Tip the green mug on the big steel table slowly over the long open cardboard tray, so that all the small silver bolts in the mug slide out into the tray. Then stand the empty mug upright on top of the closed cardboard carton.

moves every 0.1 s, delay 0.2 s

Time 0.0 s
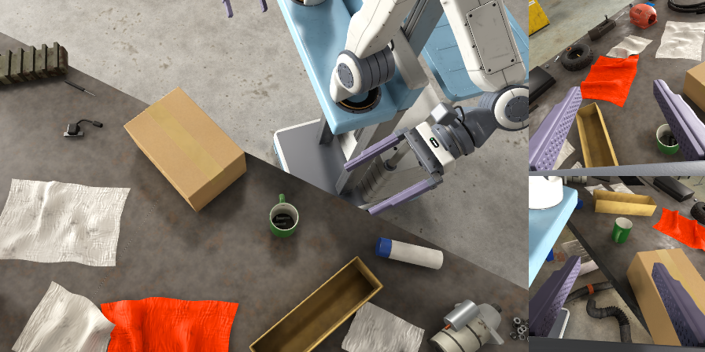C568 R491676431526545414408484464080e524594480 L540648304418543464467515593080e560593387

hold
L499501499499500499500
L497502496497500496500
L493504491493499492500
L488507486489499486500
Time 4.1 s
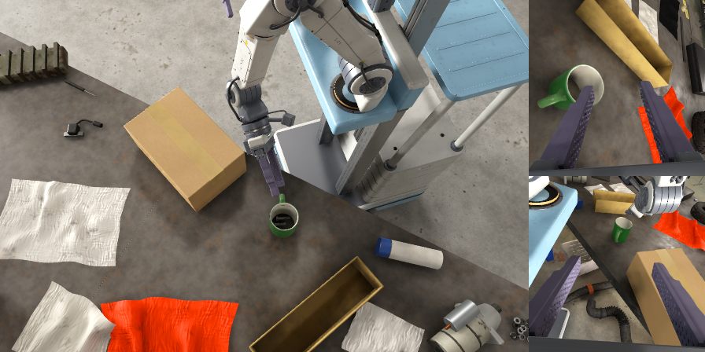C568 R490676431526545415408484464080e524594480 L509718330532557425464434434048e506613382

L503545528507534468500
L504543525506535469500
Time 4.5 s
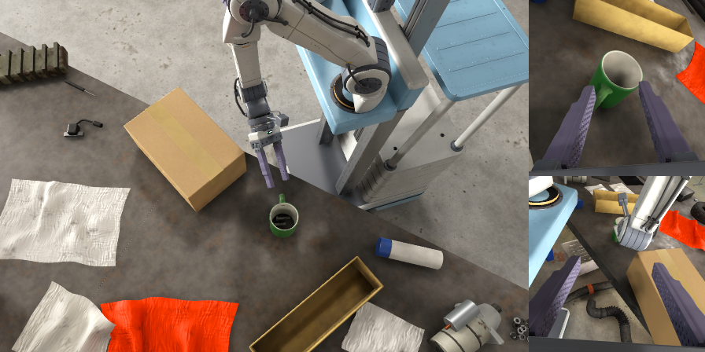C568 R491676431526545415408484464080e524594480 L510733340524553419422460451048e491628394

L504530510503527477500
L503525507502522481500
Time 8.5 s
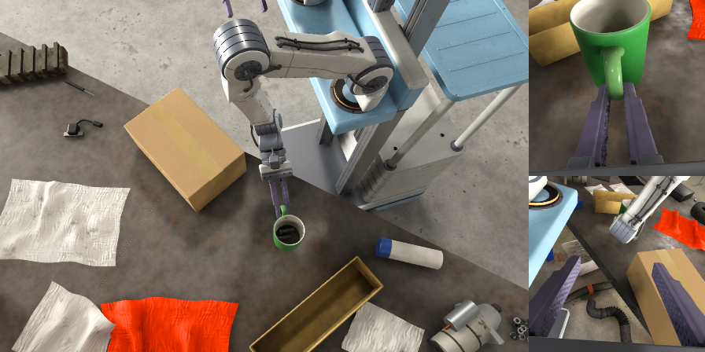C568 R490676431526545414408484464080e524594480 L513739314521552417403500476014e493633364

L502477449500482505500
L502479449500482507500
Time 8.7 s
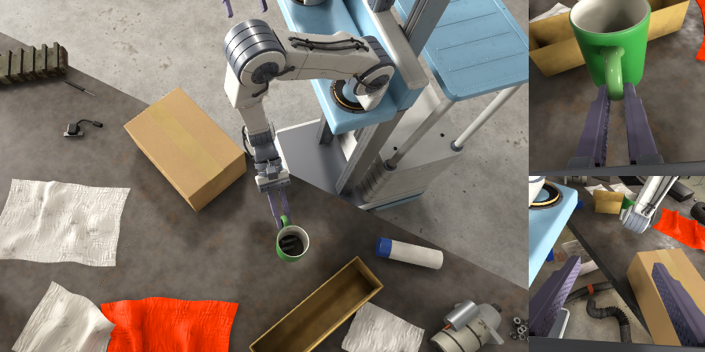C568 R490676431526545414408484464080e524594480 L514735306529553420406499466014e499628359

L502481450501482509500
L501483451502483510500
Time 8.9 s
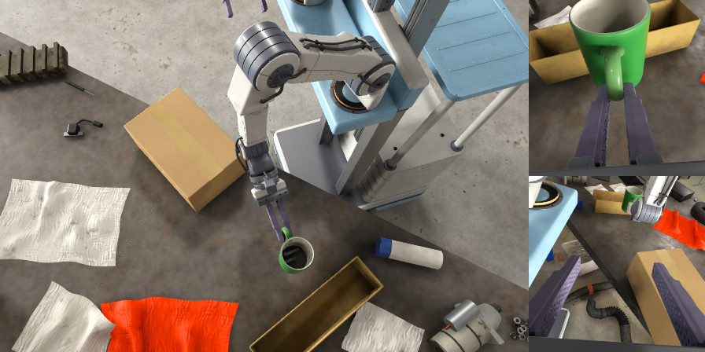C568 R490676431526545414408484464080e524594480 L514732297535554424410496456014e504625354

L501485453502483511500
L500487454503484512500
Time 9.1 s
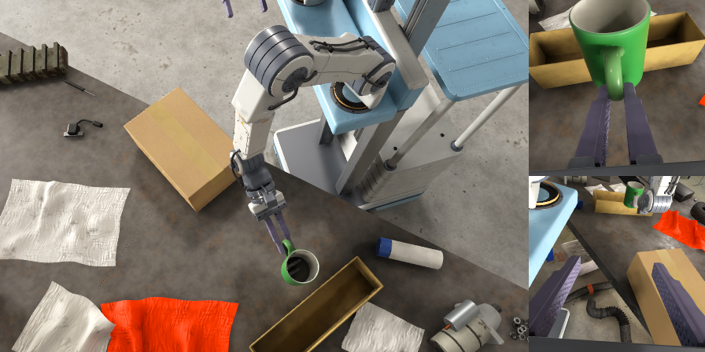C568 R490676431526545414408484464080e524594480 L514730291539556427414493449014e506624352

L499489456504484513500
L499490458505485514500
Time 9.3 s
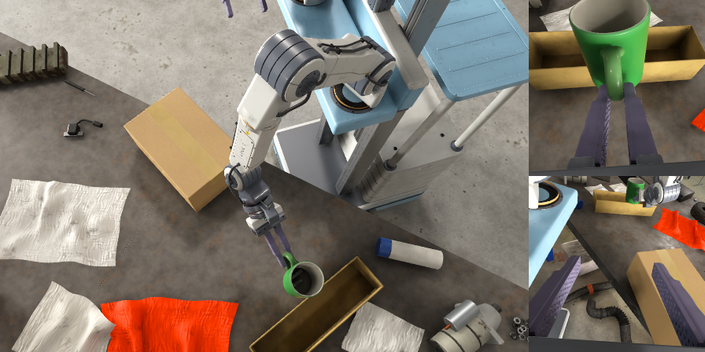C568 R491676431526545414408484464080e524594480 L514728284542561432420489441014e511623349

L499492460505486514500
L499494465504488513500
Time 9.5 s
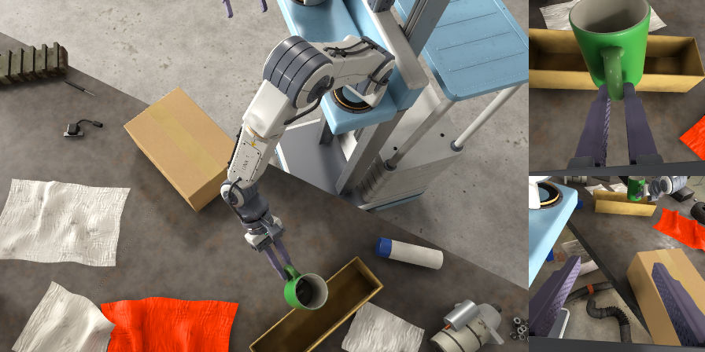C568 R490676431526545414408484464080e524594480 L514726277543566438427485433014e514623345

L498496470503490511500
L499497478502493508500
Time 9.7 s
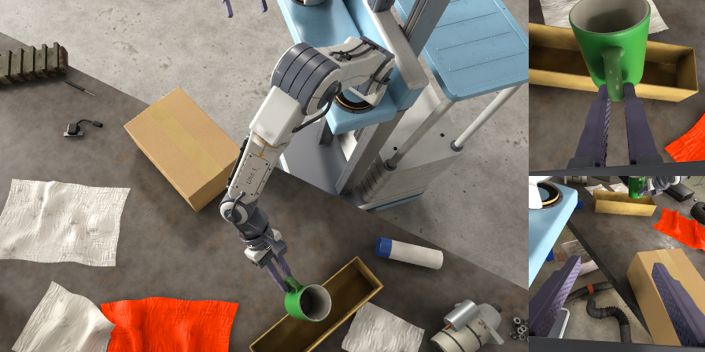C568 R490676431526545414408484464080e524594480 L514725269542573445436481426014e518623341

L499499486502495506500
L499499492
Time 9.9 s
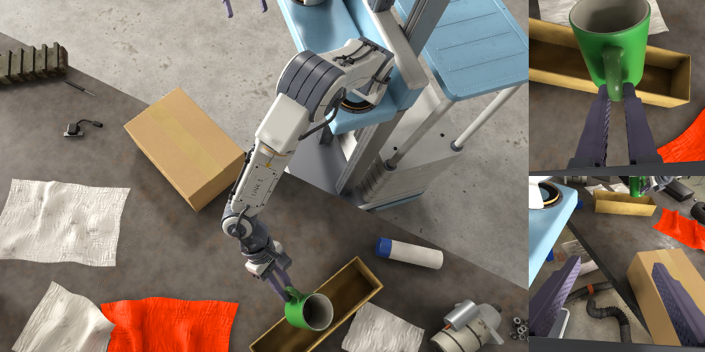C568 R490676431526545414408484464080e524594480 L514725265540576449441479422014e520624338

L499499497500499501500
L500499499
